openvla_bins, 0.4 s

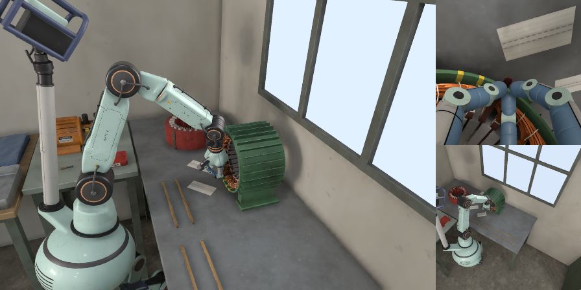R -2 119 1253, 3 71 70, -32 -66 68, 4, tips 0 -11 145, 9 5 145, -7 5 145. Base. Camera 810, 2 -87 -50

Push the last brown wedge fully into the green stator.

128 128 128 128 128 128 33 128 127 128 128 128 128 128 128 128 128 128 128
